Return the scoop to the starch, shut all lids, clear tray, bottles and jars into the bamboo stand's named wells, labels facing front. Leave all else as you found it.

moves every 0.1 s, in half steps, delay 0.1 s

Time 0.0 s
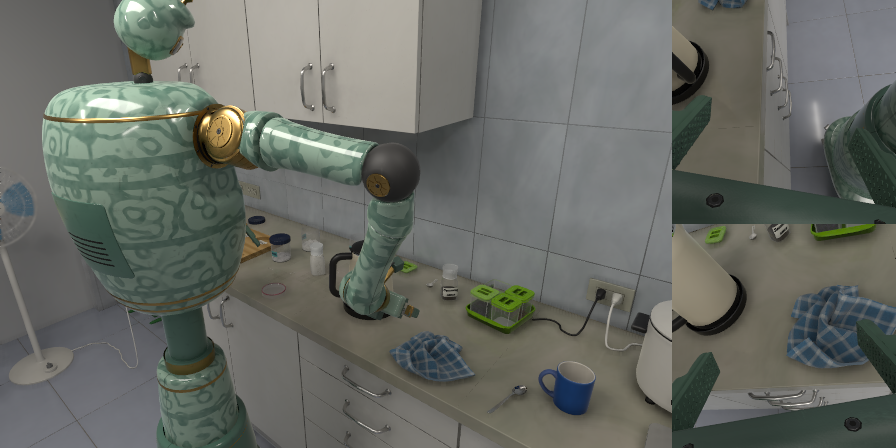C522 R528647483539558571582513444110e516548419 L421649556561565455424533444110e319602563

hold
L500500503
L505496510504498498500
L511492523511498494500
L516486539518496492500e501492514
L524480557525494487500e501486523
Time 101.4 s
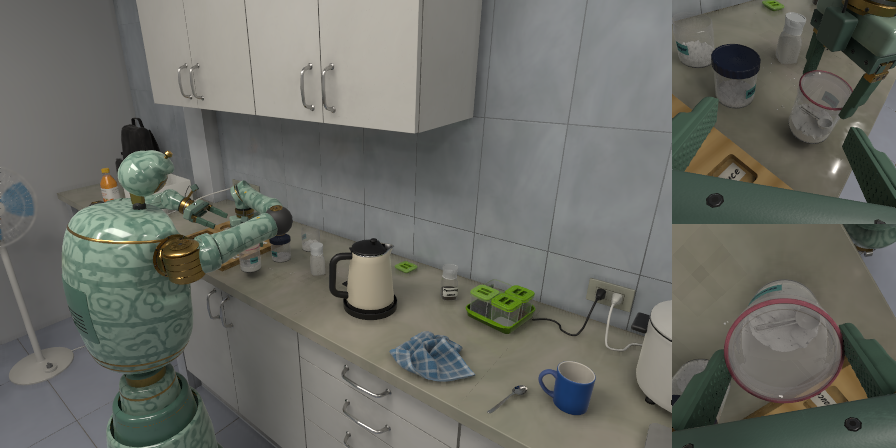C522 R410677635500600500407500463085e448626574 L380659659590539479477501403100e259647668

hold
hold
hold
hold
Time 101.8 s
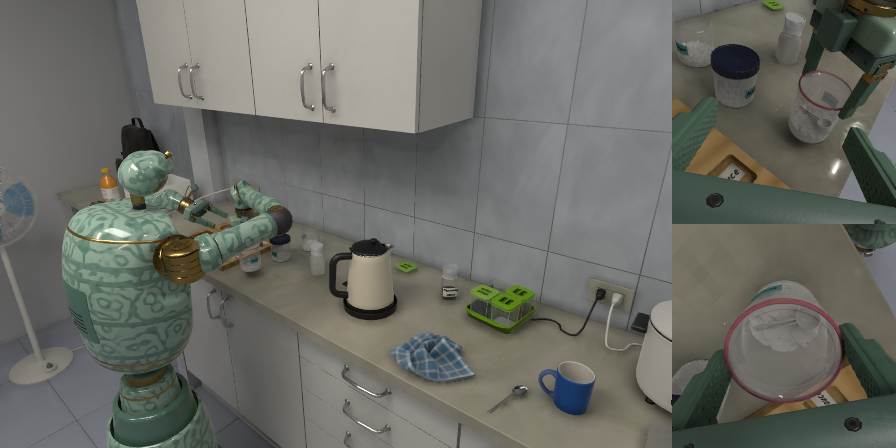C522 R410677635500600500407500463085e448626574 L380659659590539479477501403100e259647668

hold
hold
hold
hold
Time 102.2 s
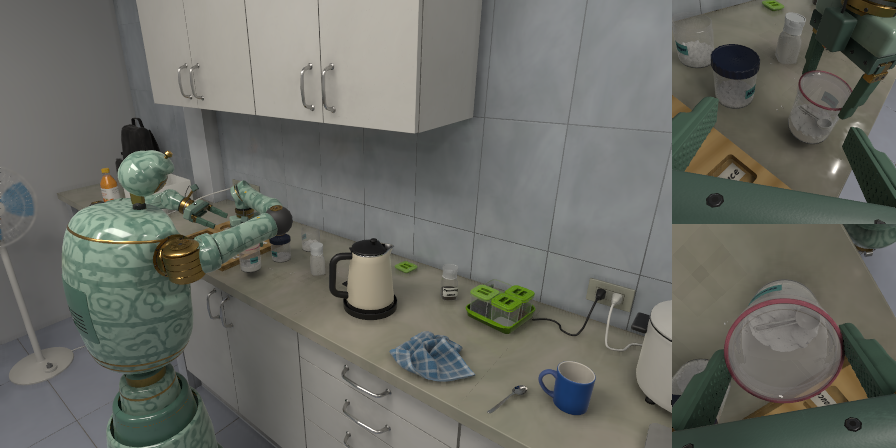C522 R410677635500600500407500463085e448626574 L380659659590539479477501403100e259647668

hold
hold
hold
hold
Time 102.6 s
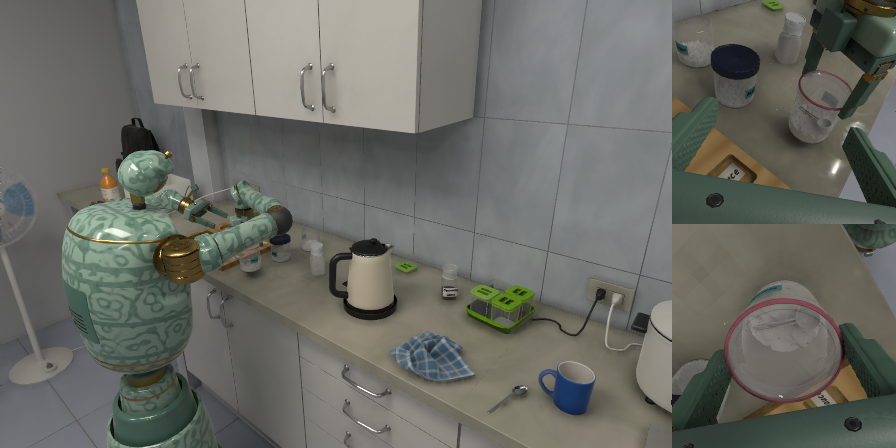C522 R410677635500600500407500463085e448626574 L380659659590539479477501403100e259647668

hold
hold
hold
hold
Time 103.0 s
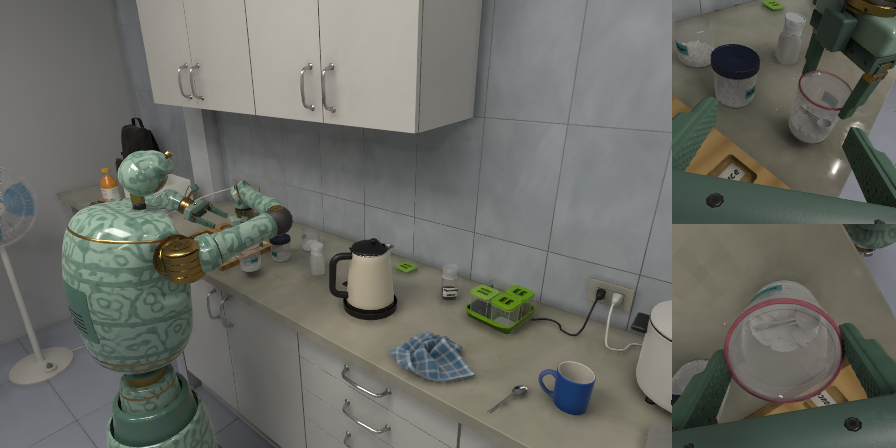C522 R410677635500600500407500463085e448626574 L380659659590539479477501403100e259647668

hold
R500518500
R500536500
R499538499
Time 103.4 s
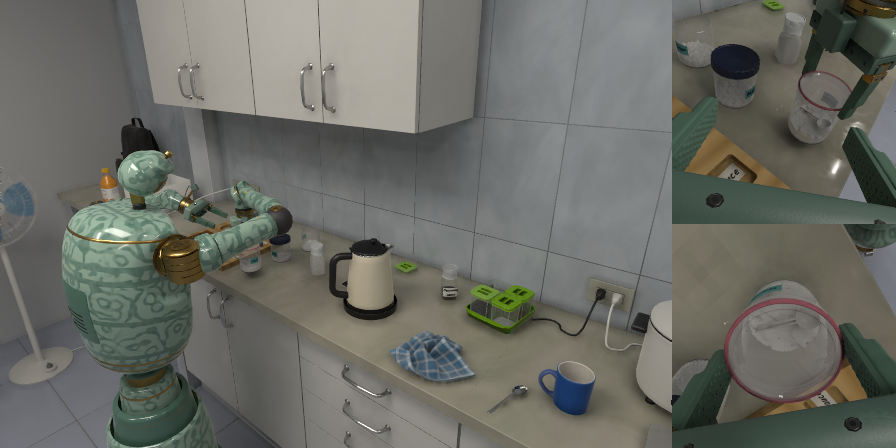C522 R410678635500600500407500463085e448627574 L380659659590539479477501403100e259647668

R499528499
R499514499
hold
hold
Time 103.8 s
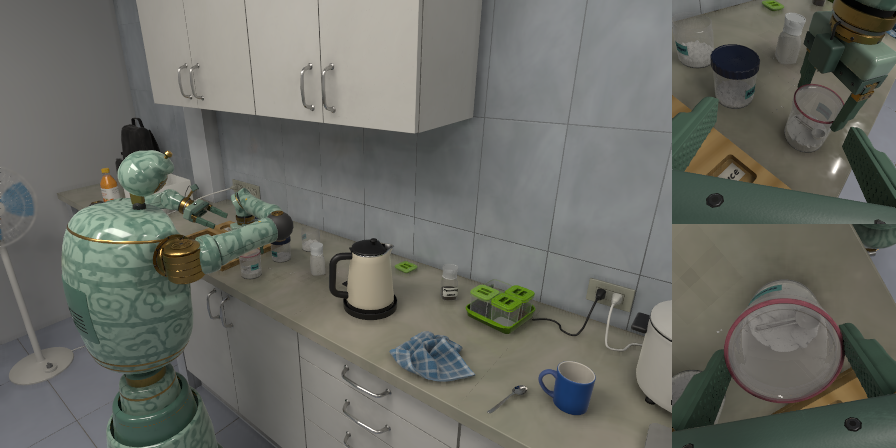C522 R410684635500600500407500463085e449631574 L380659659590539479477501403100e259647668

hold
hold
hold
hold
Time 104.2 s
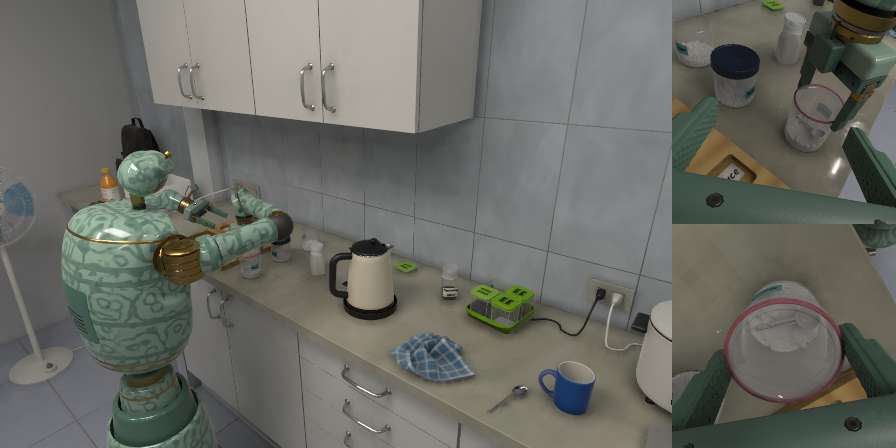C522 R410684635500600500407500463085e449631574 L380659659590539479477501403100e259647668

hold
hold
hold
hold
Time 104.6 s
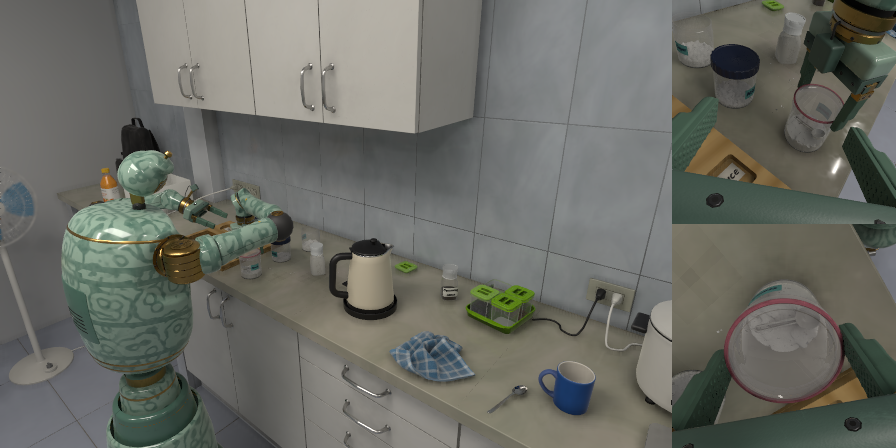C522 R410684635500600500407500463085e449631574 L380659659590539479477501403100e259647668

hold
hold
hold
hold
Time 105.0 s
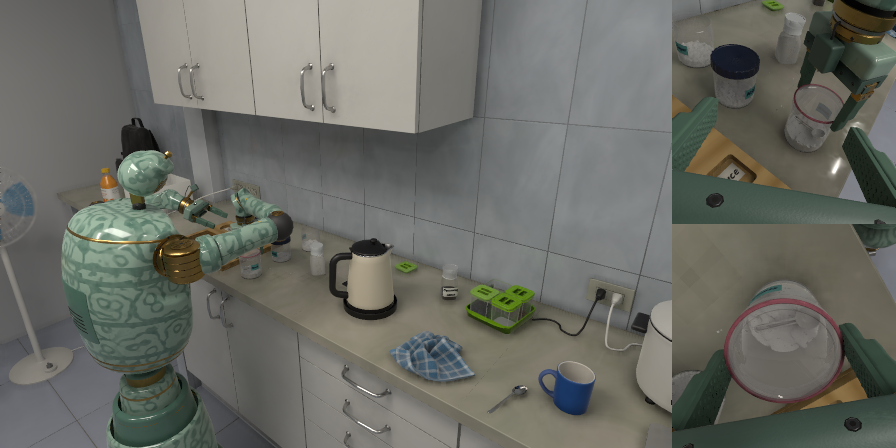C522 R410684635500600500407500463085e449631574 L380659659590539479477501403100e259647668

hold
hold
hold
hold
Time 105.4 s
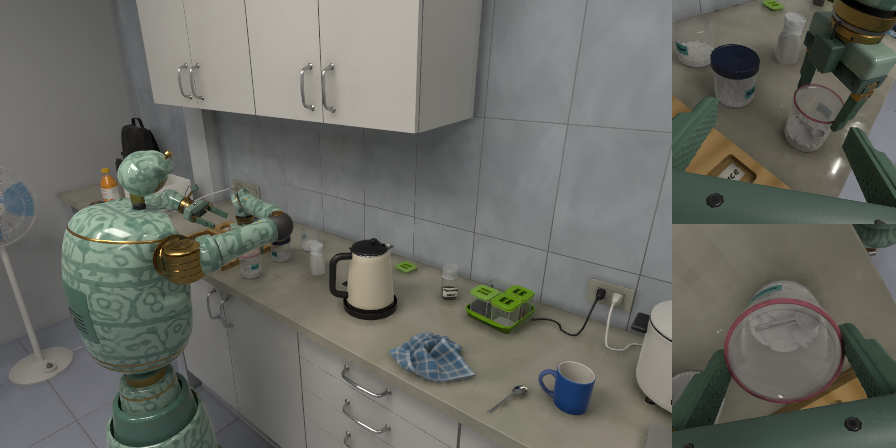C522 R410684635500600500407500463085e449631574 L380659659590539479477501403100e259647668

hold
hold
hold
hold
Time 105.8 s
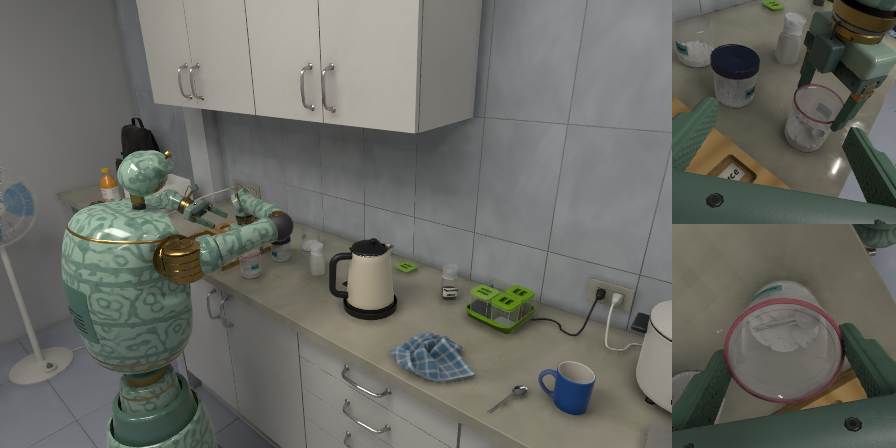C522 R410684635500600500407500463085e449631574 L380659659590539479477501403100e259647668

hold
hold
hold
hold
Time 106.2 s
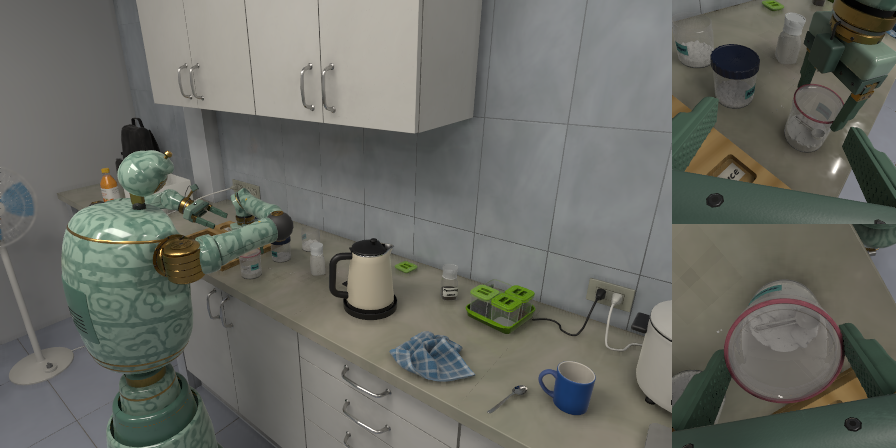C522 R410684635500600500407500463085e449631574 L380659659590539479477501403100e259647668

hold
hold
hold
hold
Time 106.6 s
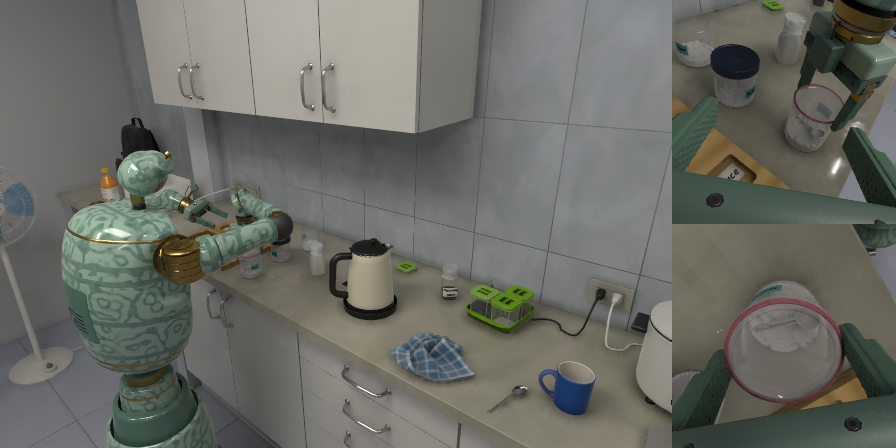C522 R410684635500600500407500463085e449631574 L380659659590539479477501403100e259647668

hold
hold
hold
hold
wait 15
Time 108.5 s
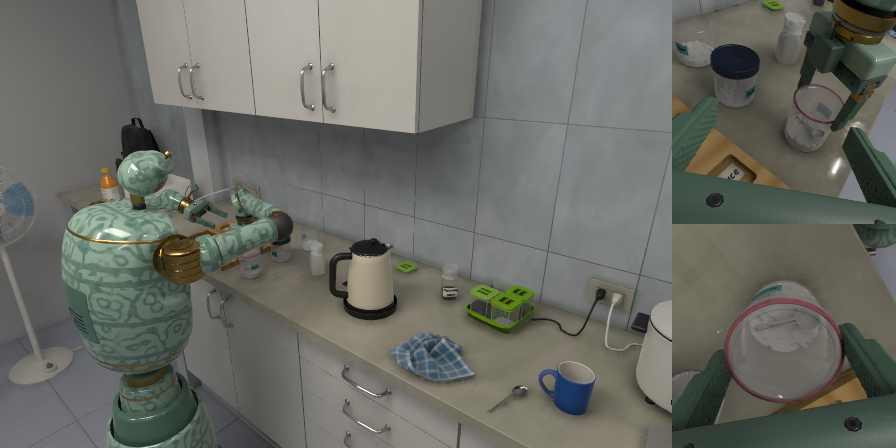C522 R410684635500600500407500463085e449631574 L380659659590539479477501403100e259647668

hold
hold
hold
hold
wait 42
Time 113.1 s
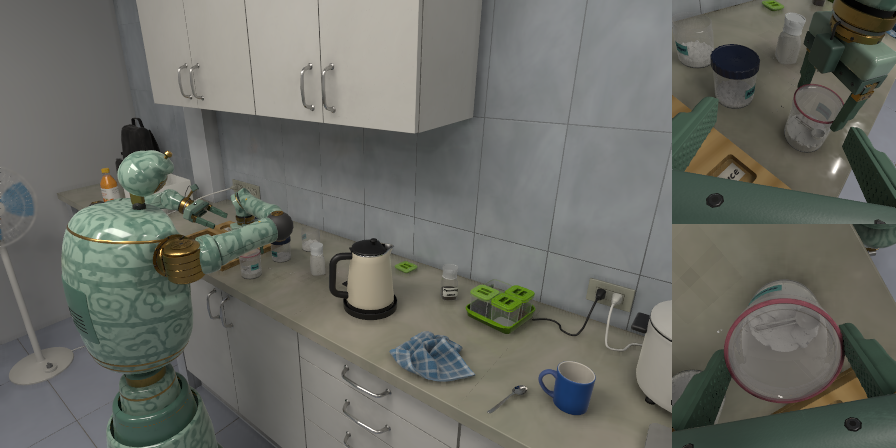C522 R410684635500600500407500463085e449631574 L380659659590539479477501403100e259647668

hold
hold
hold
hold
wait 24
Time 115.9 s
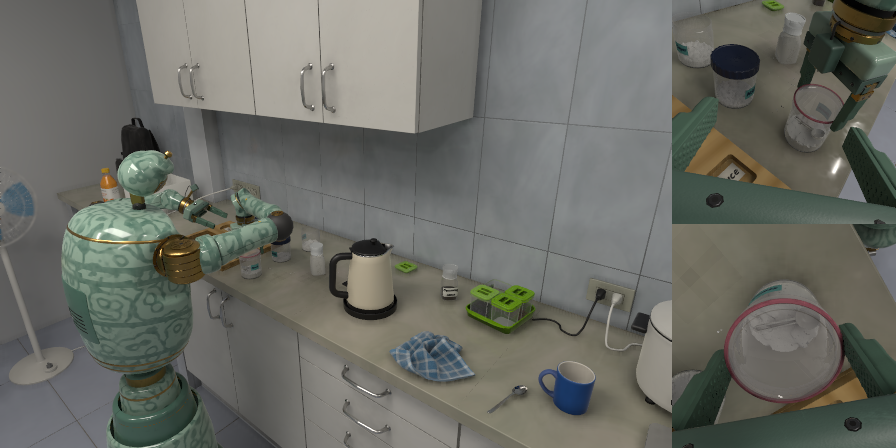C522 R410684635500600500407500463085e449631574 L380659659590539479477501403100e259647668

hold
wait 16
R501504499499500501515 L520516478500506500500
R501498499 L538534454500512500506
R501472499 L548542443499516501500
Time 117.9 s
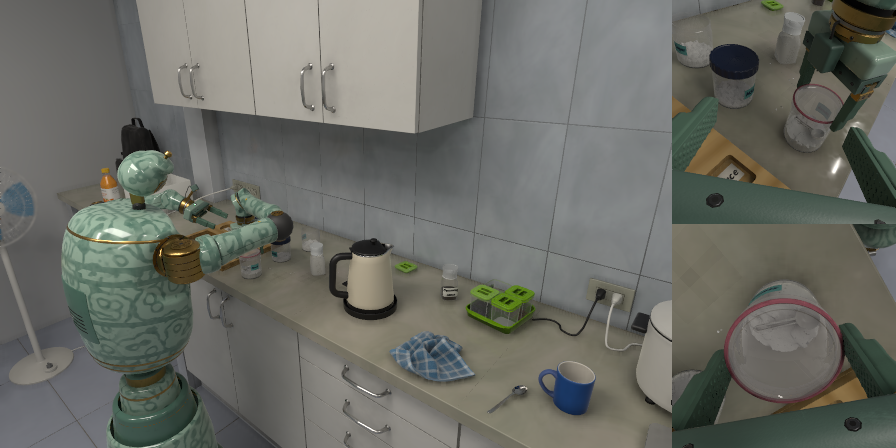C522 R410684635500600500407500463098e449631574 L382661656589539477475501403102e264653669

R500438500500500500500 L546542442499516501500
R499420499 L543542442500516500500
R499420499 L541540448500514500500
R500420500 L528524466500508500500
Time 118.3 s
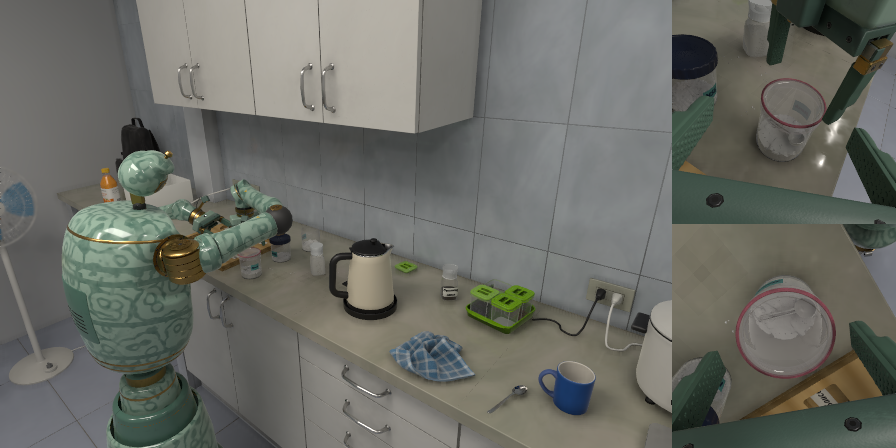C522 R410671635500600500407500463100e448622574 L392671644586539466463500407106e276664671

R500428500
R499452499
hold
L500500500
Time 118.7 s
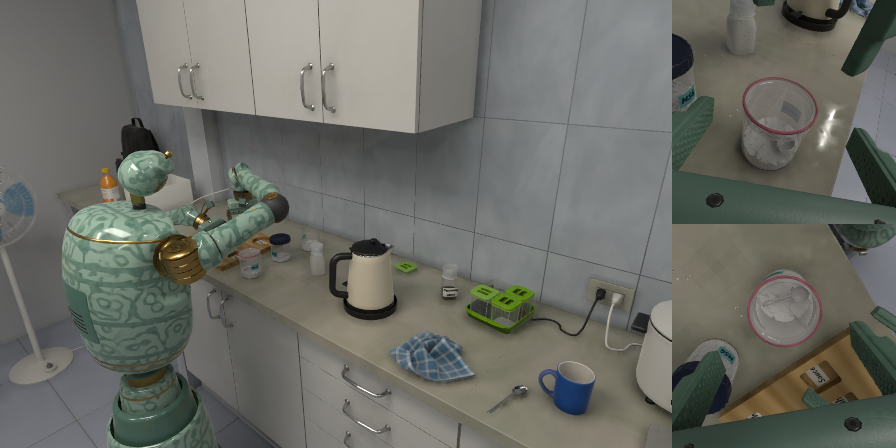C522 R410659635500600500407500463100e446615573 L394672641585539464461500408106e278665671

hold
R499500499
hold
hold
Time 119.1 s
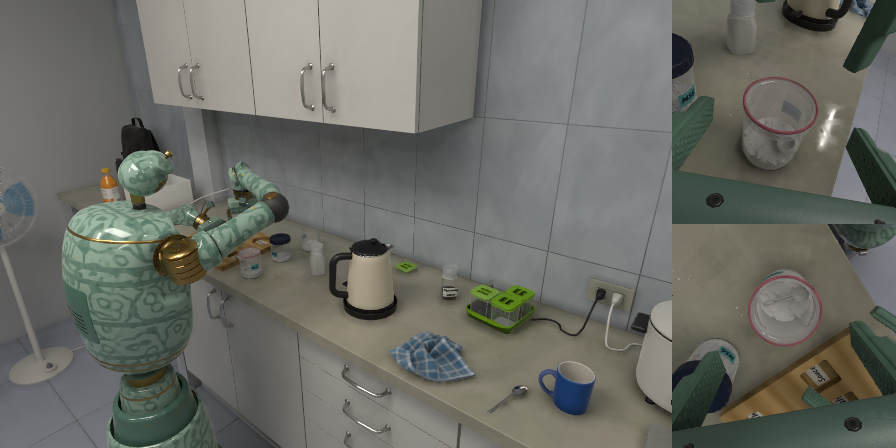C522 R410659635500600500407500463100e446615573 L394673641585539464461500408106e278665671

hold
B503500500
B508500500
B512500500
B516500499
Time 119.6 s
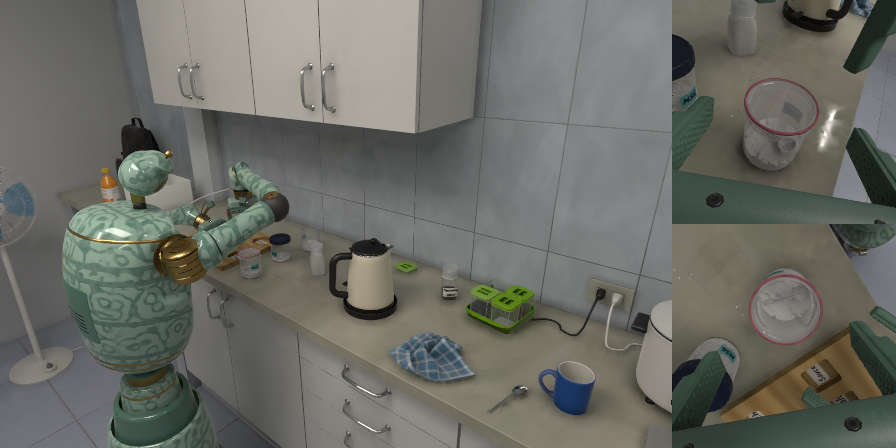C522 R411659636500600500407500463100e447615574 L395672642585539464461500408106e279665672

B519500499
B521499500
B523499500
B525500499
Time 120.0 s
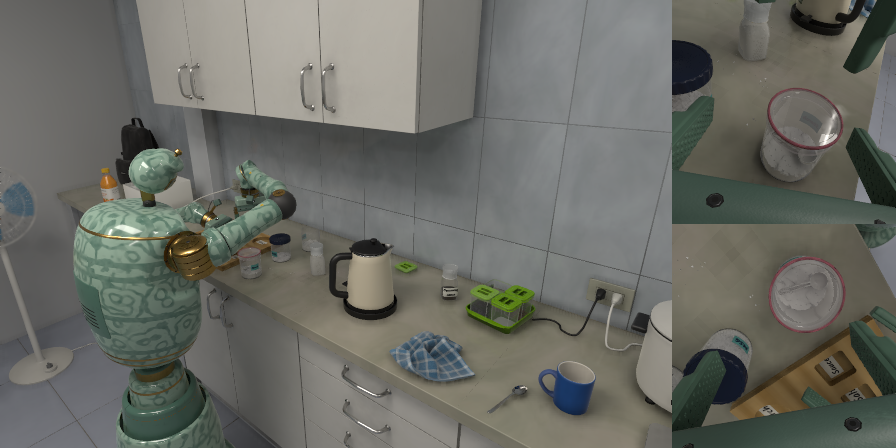C522 R417659642500600500407500463100e454615582 L402673648585539464461500408106e286665679

B525500499
B523500500
B522500500
B520500500
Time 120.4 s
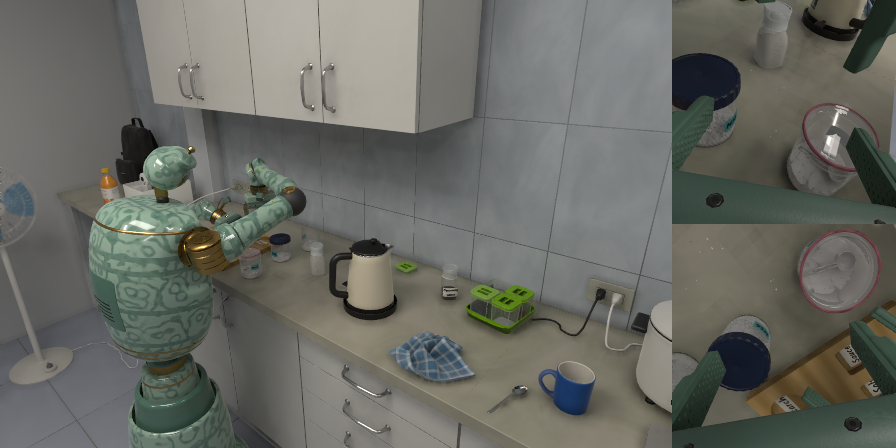C522 R424660649500600500407499463100e460615587 L408673655585539464461500408106e292665685

B517499500
B513499500
B509500499
B505500499
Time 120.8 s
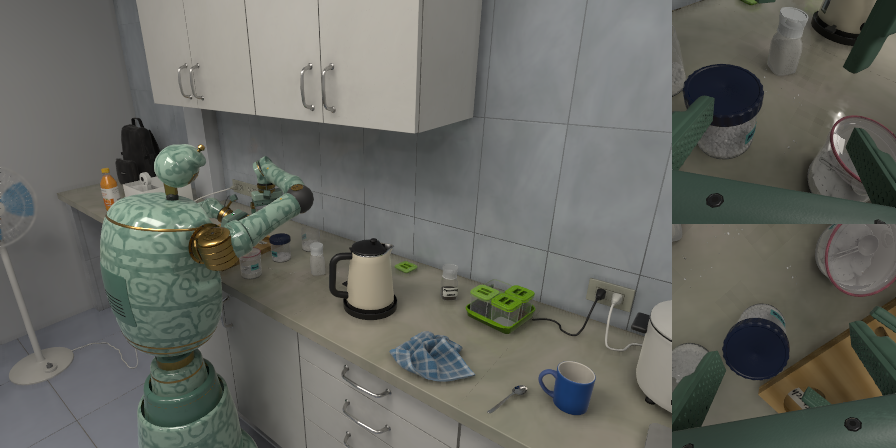C522 R429660654500600500407499463100e465615592 L414673660585539464461500408106e297665691

hold
hold
hold
hold
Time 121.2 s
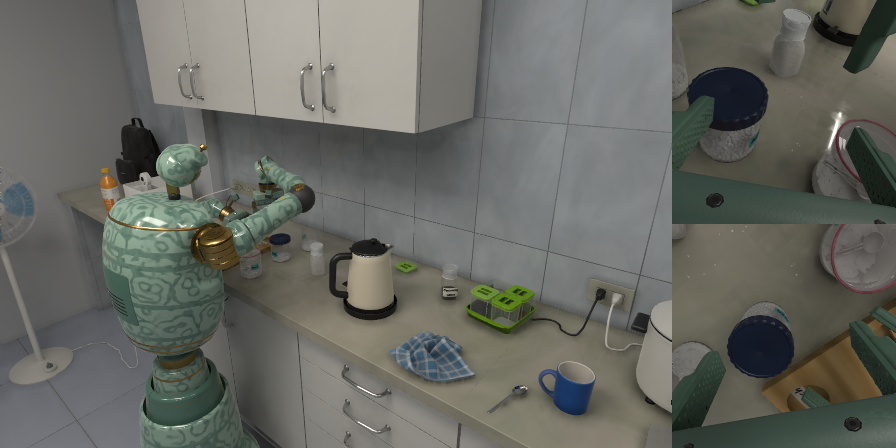C522 R430659655500600500407500463100e466615593 L414672661585539464461500408106e298665692

hold
hold
L504498504
L530498532
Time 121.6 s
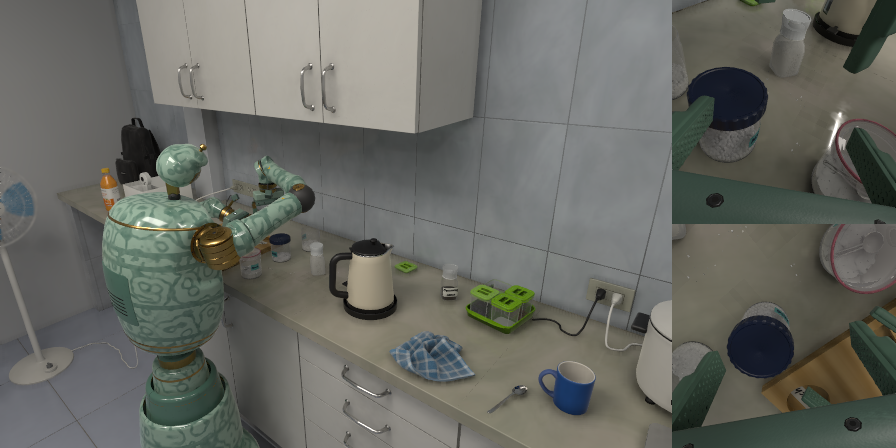C522 R430659655500600500407500463100e466615593 L414673661585539464461500408106e298665692

L560498565
L574500579
L577498582
L574500582
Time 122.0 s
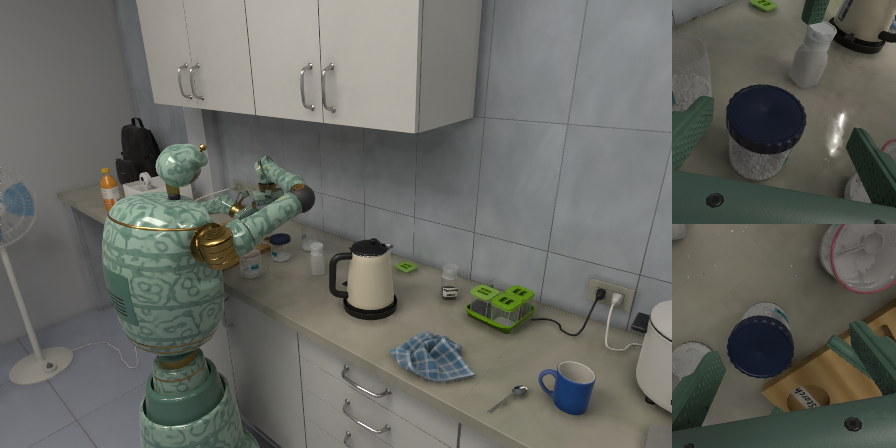C522 R430659655500600500407500463100e466615593 L427673674585539463460500408106e312667694

L574504582
L574514579
L569530575
L550562555
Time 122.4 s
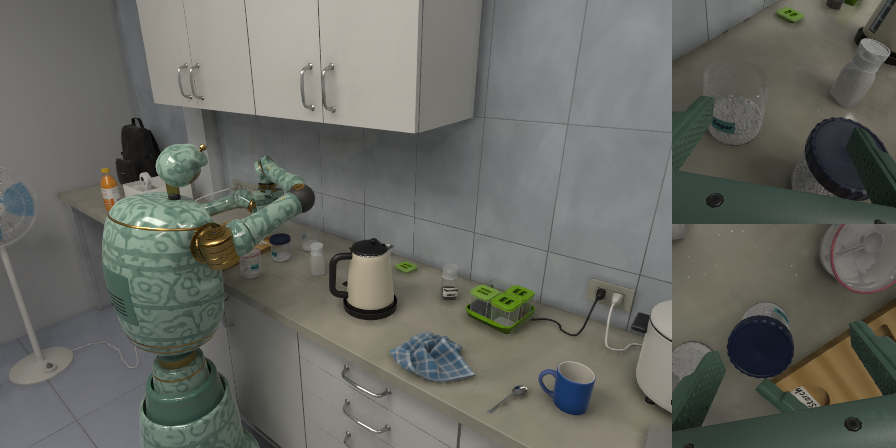C522 R430659655500600500407500463100e466615593 L441674689584539463460500408106e326667695

L527584530
L509562511
L502524504
hold
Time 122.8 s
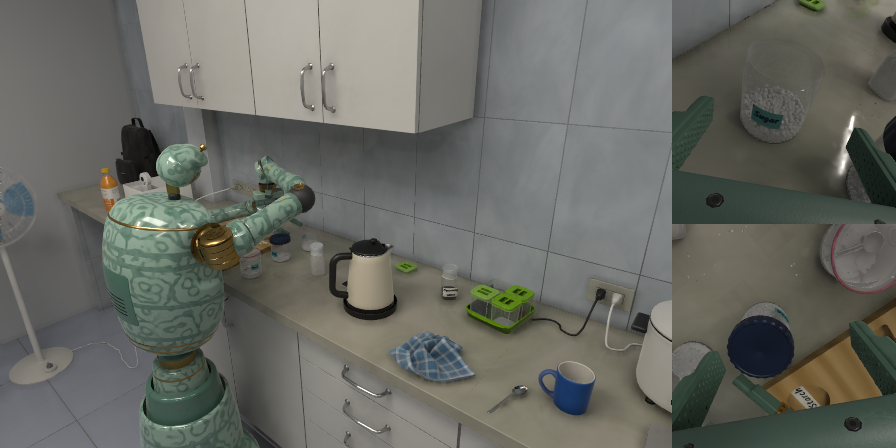C522 R430659655500600500407500463100e466615593 L448688697585539464460500408106e335671691

hold
hold
hold
L499498499
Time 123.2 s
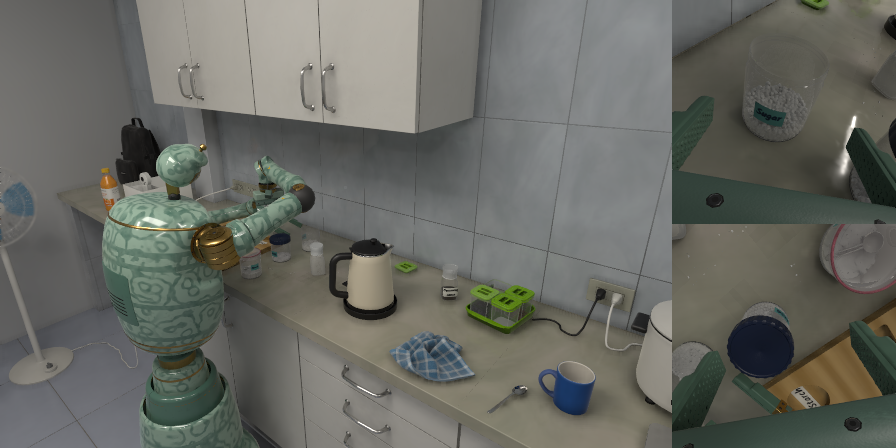C522 R430659655500600500407500463100e466615593 L448688697585539464461500408106e335671691

hold
Le497488506
L500498500e495478512
Le495474514
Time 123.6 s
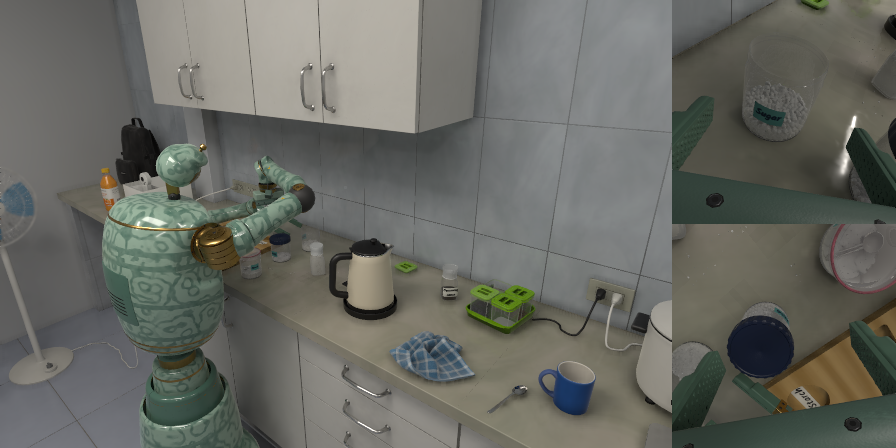C522 R430659655500600500407500463100e466615593 L448688697585539464461500408106e334670692

hold
hold
hold
hold
hold
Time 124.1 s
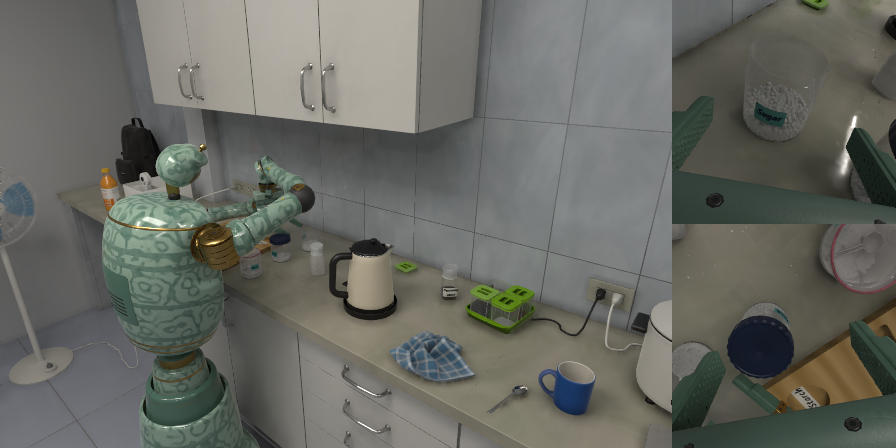C522 R430659655500600500407500463100e466615593 L448688698585539464461500408106e333667694

hold
L526526489
L551550482500500500495
L560550478
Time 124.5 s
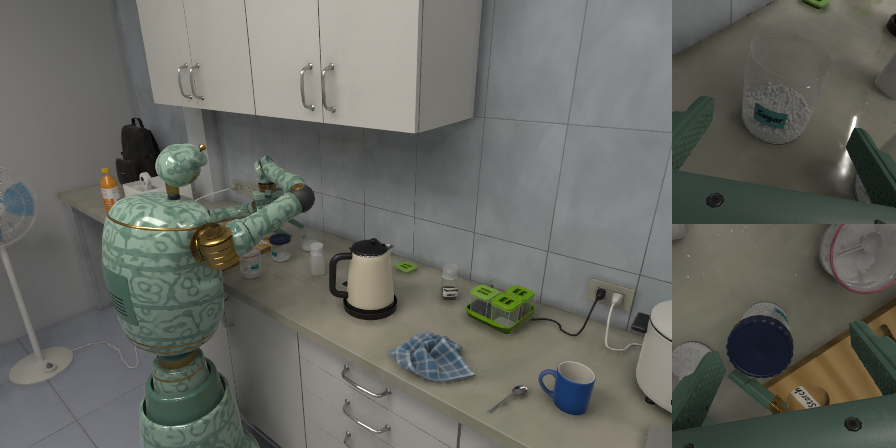C522 R430659655500600500407500463100e466615593 L453693695585539464461500408106e339669691

L553534480500500500490
L548526479
L543520479
L529512486
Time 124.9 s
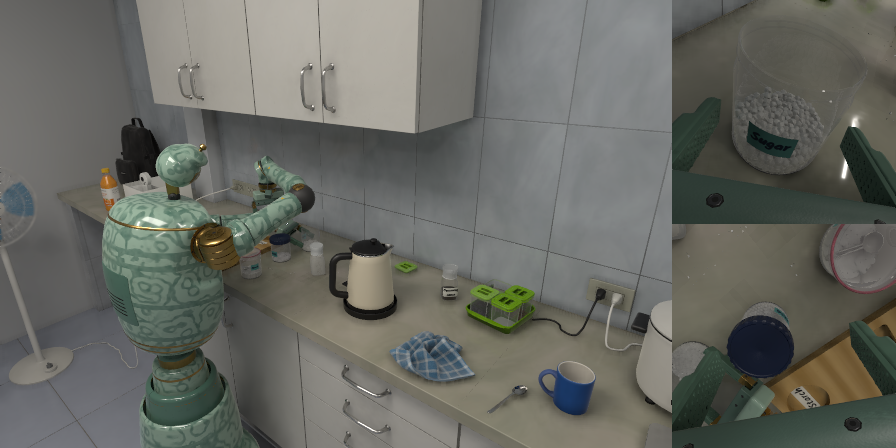C522 R430659655500600500407500463100e466615593 L463699692585539463460500408096e348671687

hold
hold
L497498500500500500460
L499500499500500500460
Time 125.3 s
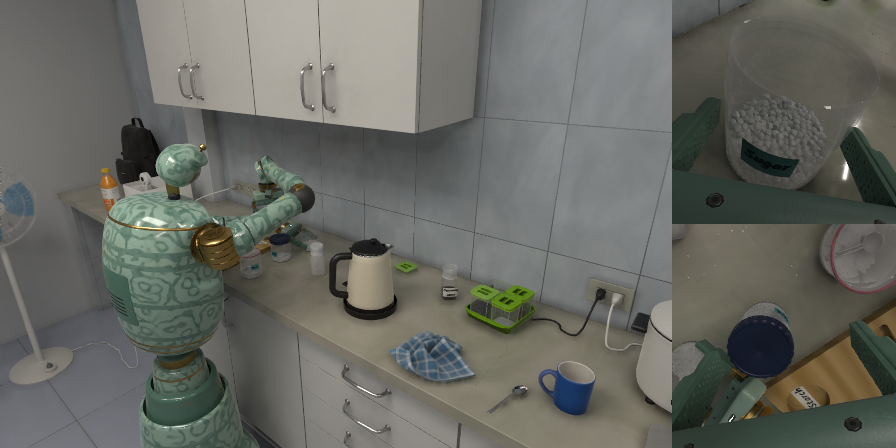C522 R430659655500600500407500463100e466615593 L466700691585539464460500408096e352671686

L500500500500500500460
L499500499500500500490
L499496499500500500490
L500480500500500500490
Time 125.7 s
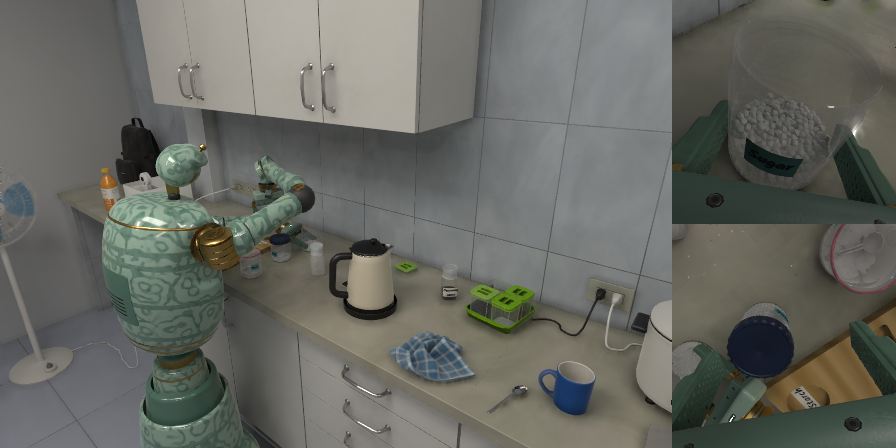C522 R430659655500600500407500463100e466615593 L465700691585539464460500408077e352671686

L500460500
L499450499
L499452499
L499470499
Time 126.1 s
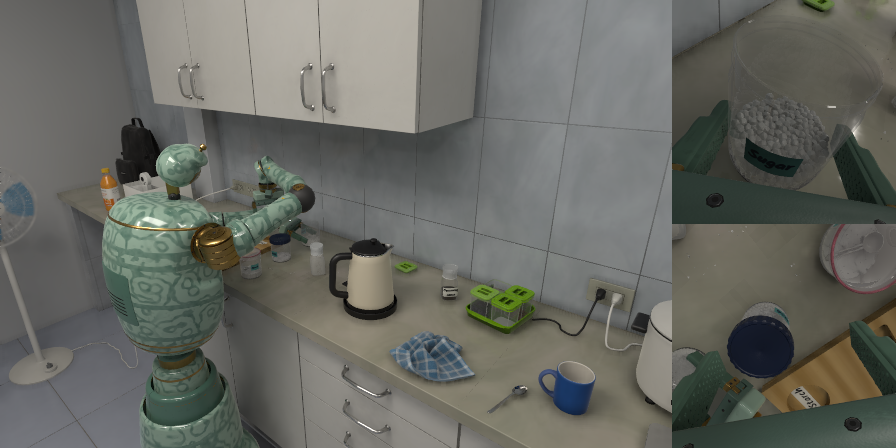C522 R430659655500600500407500463100e466615593 L465691691585539464461500408078e350668688

L500486500
hold
hold
R530498500498484496500 L500474497
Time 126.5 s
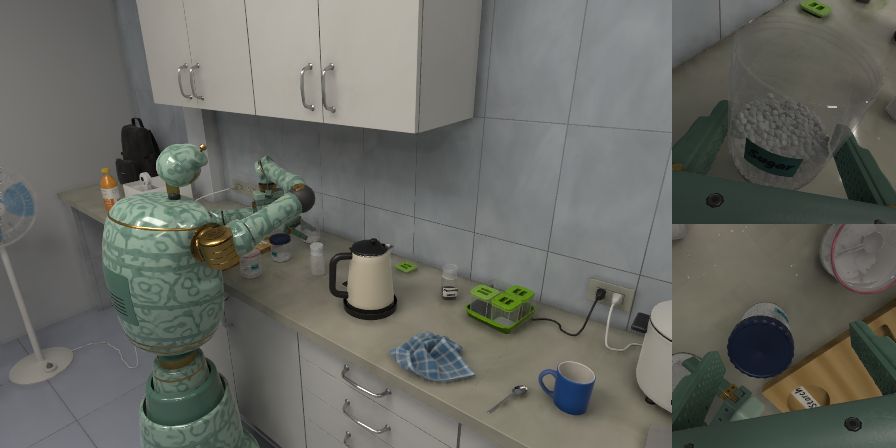C522 R430659655500600500407500463100e466615593 L466690691585539464460500408078e350667689

R560498502497470492500 L500450497
R578498503497464489500 L499438499
R580500504495464488500 L499442499
R582500504495464488500 L499462499
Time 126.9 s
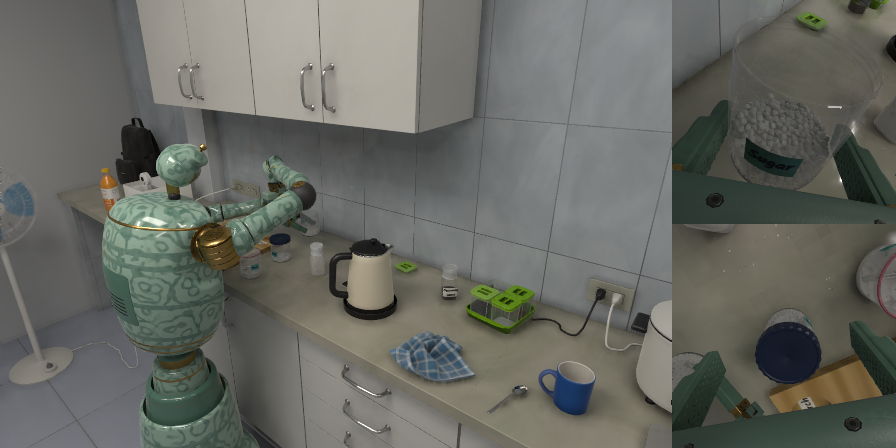C522 R443659656506600498417504445100e467612591 L466680691585539464461500408078e350663691

R582498504496464486500
R575498503498464487500
R567498503497464489503
R564498503495464488500
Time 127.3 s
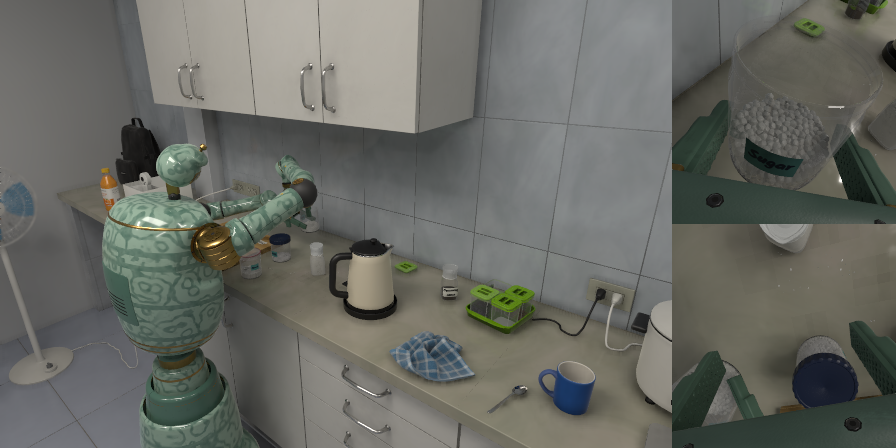C522 R461659657516599498438508422103e468609587 L466677691585539464461500408078e350661692

R565498505496462486500
R568498505498462487500
R570500503497464489500
R568502505495464488500
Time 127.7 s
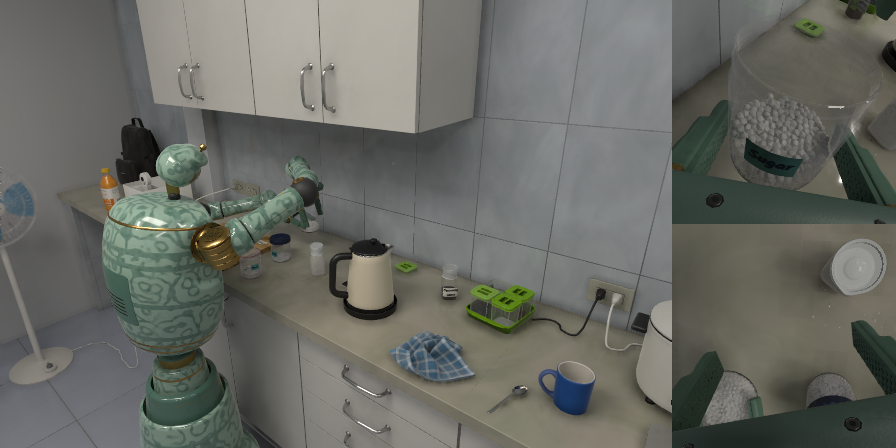C522 R474659658524597500459510409103e469608586 L466677691585539464461500408078e350661692

R564506506495464488500
R561510506497464489500
R560514505498464487500
R561520504498464487500
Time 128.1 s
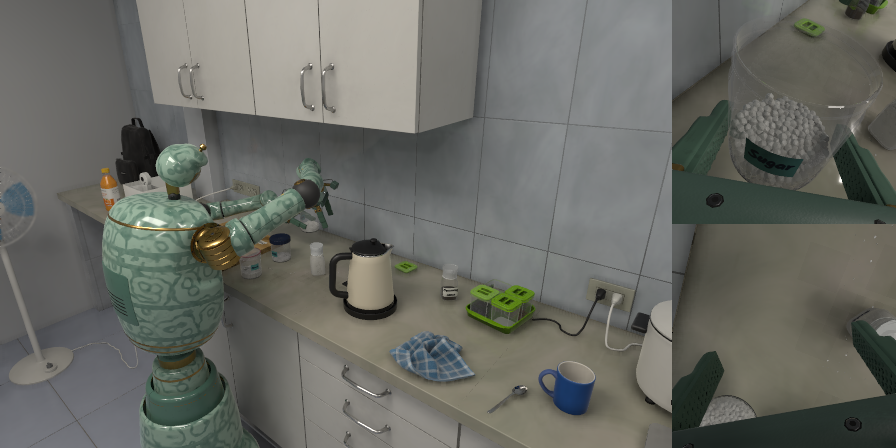C522 R488661659531595504485509402103e470609585 L466677691585539464461500408078e350661692

R563528505497464489500
R560536505495464488500
R554542505496464486500
R551546506498464487500
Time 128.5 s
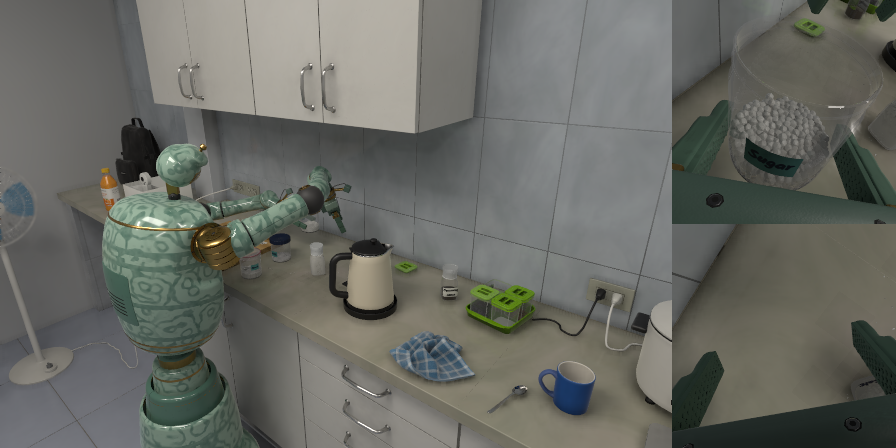C522 R502669661538592512516506401103e474615582 L466678691585539464461500408078e350661692

R550548504497464489500
R547550504497464489500
R543546503497466489500
R526528501498478493500
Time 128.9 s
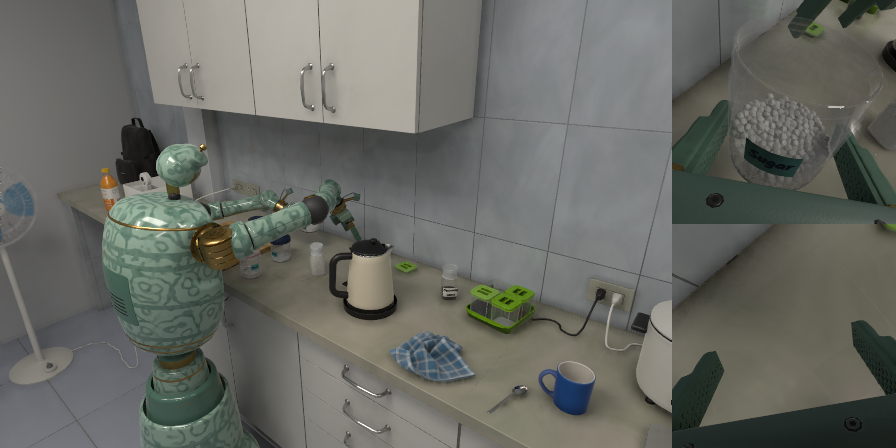C522 R513680662541589519541501409103e477622580 L466678691585539464461500408078e350661692

hold
R500498500
hold
hold
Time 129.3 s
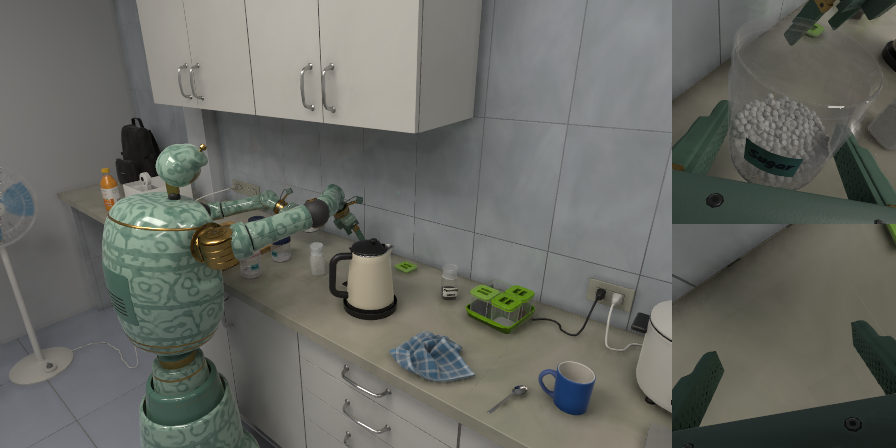C522 R514681662542589521545500411103e477624580 L466677691585539464461500408078e350661692

hold
B500505502
B501513507
B501523512
B501532517
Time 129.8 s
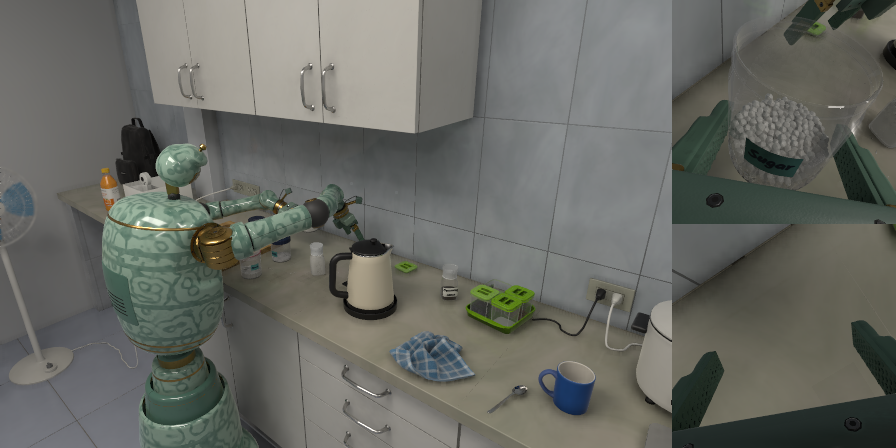C522 R511681666541589522546500411103e474624586 L462677694585539465462500408078e344661695

B501541520
B502548524
B502554527
R497498500 B501560531
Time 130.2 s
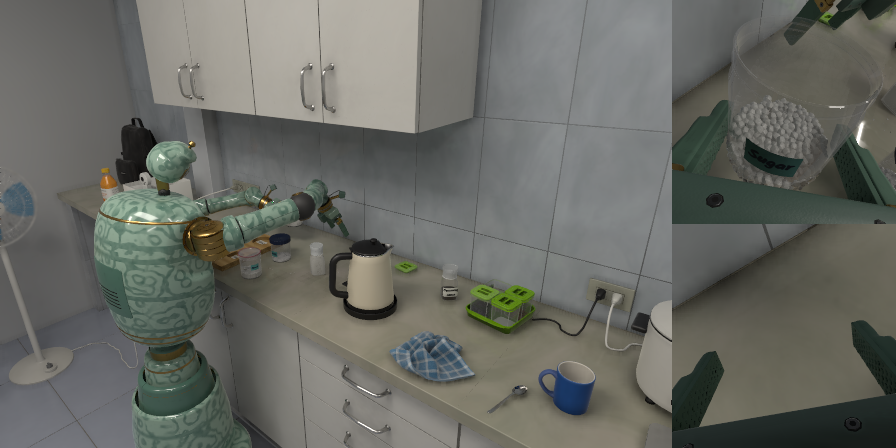C522 R491681689540589524551500414103e458624608 L441677714587539470468500405078e321661708

B501565533
B501567534
B501568534
B501569535
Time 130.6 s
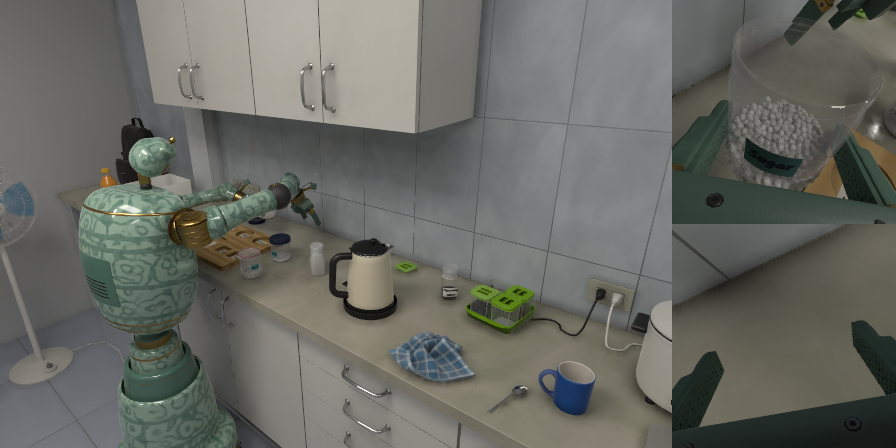C522 R458681721538588528559500420103e433623637 L405678741590539479477500403078e287661724

B502567534
B502564533
B501560531
B501555528
